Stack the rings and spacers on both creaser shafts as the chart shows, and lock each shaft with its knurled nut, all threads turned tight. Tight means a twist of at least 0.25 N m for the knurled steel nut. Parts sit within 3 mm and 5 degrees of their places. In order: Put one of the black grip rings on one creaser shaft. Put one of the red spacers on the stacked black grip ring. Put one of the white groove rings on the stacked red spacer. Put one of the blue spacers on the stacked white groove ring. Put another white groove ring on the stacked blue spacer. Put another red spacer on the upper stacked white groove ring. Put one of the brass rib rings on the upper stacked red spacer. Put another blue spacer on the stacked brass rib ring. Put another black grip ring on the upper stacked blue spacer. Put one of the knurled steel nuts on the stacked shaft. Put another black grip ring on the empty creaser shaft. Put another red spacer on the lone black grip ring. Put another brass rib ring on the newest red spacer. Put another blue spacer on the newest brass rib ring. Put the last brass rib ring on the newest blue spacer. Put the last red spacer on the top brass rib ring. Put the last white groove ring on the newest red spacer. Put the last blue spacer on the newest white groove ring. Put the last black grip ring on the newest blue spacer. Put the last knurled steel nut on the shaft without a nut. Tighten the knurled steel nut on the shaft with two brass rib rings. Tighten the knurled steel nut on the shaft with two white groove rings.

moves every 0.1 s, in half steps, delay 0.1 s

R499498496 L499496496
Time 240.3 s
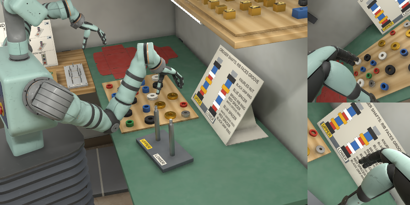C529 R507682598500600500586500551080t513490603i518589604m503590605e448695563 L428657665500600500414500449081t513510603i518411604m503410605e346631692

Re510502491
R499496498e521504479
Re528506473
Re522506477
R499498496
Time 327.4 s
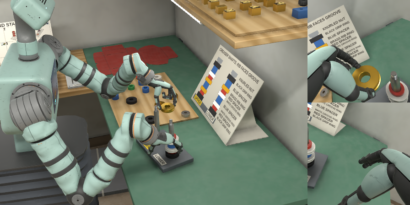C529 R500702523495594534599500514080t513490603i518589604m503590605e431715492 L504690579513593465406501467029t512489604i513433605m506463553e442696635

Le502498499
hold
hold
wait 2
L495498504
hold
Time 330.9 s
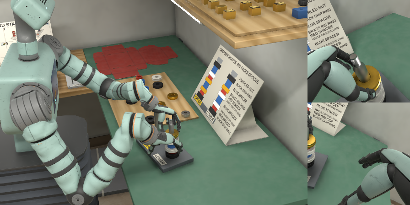C529 R500701523495594534599500514080t513490603i518589604m503590605e431715492 L507711567514591461406500467031t513491605i512431606m506463553e441697636

L497492503t500502500i500498500
L497478503t500505500i500494500m500500501
L497462503t500505500m500500505e513486500
L496436507e520480498
L494414514m500500505e522478496
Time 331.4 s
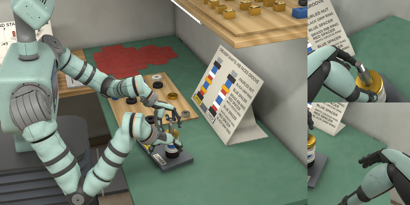C529 R500701523495594534599500514080t513490603i518589604m503590605e431715492 L507705568514591461406500467039t512496605i512425606m506464556e442696636

L487416533500498500500m500500504e514482504
L479430556m500500504e502490522
L471452579501494502500e489500541
L466470596501492502500
L463478602502492501500
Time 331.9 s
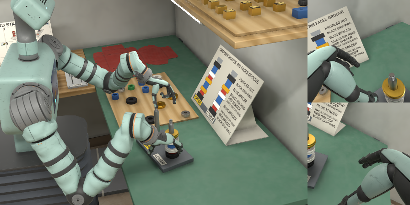C529 R500702523495594534599500514080t513490603i518589604m503590605e431715492 L502687582515591461407500464041t513497605i512425606m506464562e444692640

L464482606502490501500
L466486606502490501500
L468492605502492501500
L468500605501492502500
L471506607501490502500e433510557
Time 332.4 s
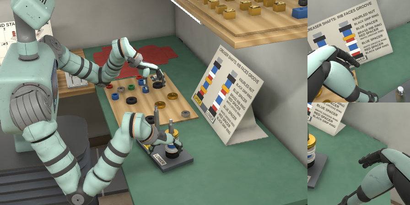C529 R500701523495594534599500514080t513490603i518589604m503590605e431715492 L493684611518591463410500456041t513497605i512425606m506464562e432694659

L473514606502490501500e428516544
L476522603502490501500e423518535
L480530602502490501500e420522526
L482536601502492501500e423522516
L483540599502492501500e428522509
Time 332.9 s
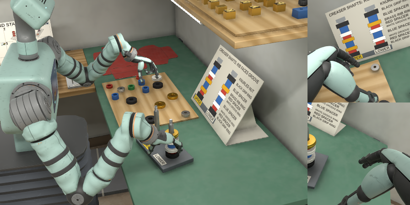C529 R500701524495594534599500514080t513490603i518589604m503590605e431715492 L487690641520592465414499449041t513497605i512425606m506464562e411698671

L484544596502490499500e434520503
L484544596502490499500e439516499
L484544596502490501500e449512498
L484544594502490501500e457508496
L486544594502490499500
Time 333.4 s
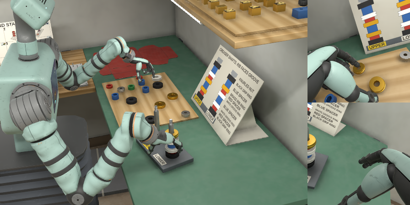C529 R500701524495594534599500514080t513490603i518589604m503590605e431715492 L483703668522592468419499442041t513497605i512425606m506464562e393703672

L486542596502490499500
L484544596502492501500
L486544594502492501500
L487544591502490499500e496502499
L488548581502492499500e500506494
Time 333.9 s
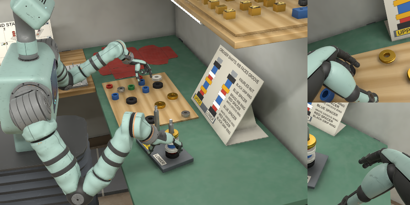C529 R500701524495594534599500514080t513490603i518589604m503590605e431715492 L479715696524592470424499436041t513497605i512425606m506464562e385703673

L491552561502494499500
L495546533
L497534511
L498516501502498501500
hold
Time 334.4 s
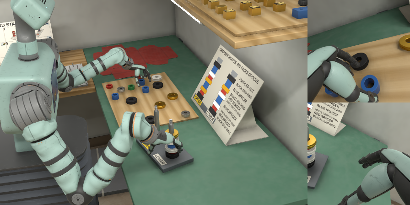C529 R500701524495594534599500514080t513490603i518589604m503590605e431715492 L478728708525593472426500433041t513497605i512425606m506464562e385704671

hold
hold
hold
L499498496
L501498496
hold
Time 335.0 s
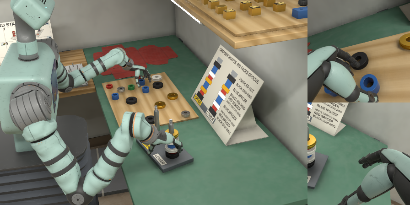C529 R500701524495594534599500514080t513490603i518589604m503590605e431715492 L478728707525593473426500432041t513497605i512425606m506464562e385705671

hold
hold
L499504498t500496500i500504500
L499514498
L499520498t500496500
L499522498t500497500i500504500
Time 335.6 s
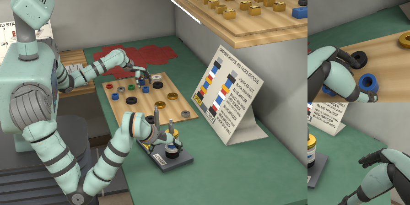C529 R500701524495594534599500514080t513490603i518589604m503590605e431715492 L478730707525593473426500432037t513495605i512427606m506464562e386705670

L498518499t500497500i500504500
L498512499t500497500i500504500
L498506499t500496500i500504500
L499502498t500496500i500505500
Lt500496500i500505500
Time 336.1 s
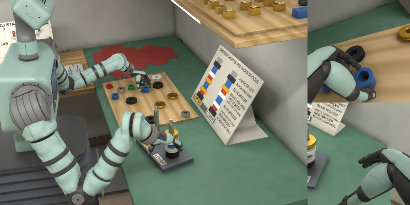C529 R500701524495594534599500514080t513490603i518589604m503590605e431715492 L478735707525593472426500432030t512490605i512433606m506464562e386706669

L498496499t500496500i500506500
L498494499t500496500i500506500
Lt500496500i500506500
Lt500498499i500503499
L498494499t500493499i501507498m500500499
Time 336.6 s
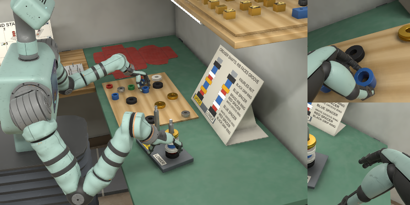C529 R500701524495594534599500514080t513490603i518589604m503590605e431715492 L478736707525593473426500432022t513486605i512439606m506464562e386706669

Lt501489498i502511497m500500497
L499494498t501487498i502512497
L499494498t501487498i501512497m500500497
L499492498t501487498i501512497m500500497
L498480499
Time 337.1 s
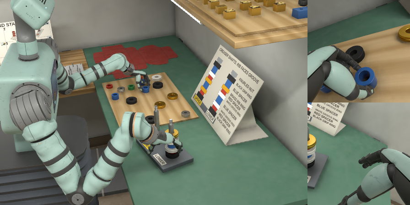C529 R500701524495594534599500514080t513490603i518589604m503590605e431715492 L478735707525593473426500432020t513485604i513441605m506463559e386706669

L498464494t501489498i502510498m500500497
L504450478499502498500t501494499i501506499
L513442459499504498500t500498500i500503500m500500497
L522450433500508500500t500498500i500503500
L524466426500510500500t499499502i499499502m499500507e519508488
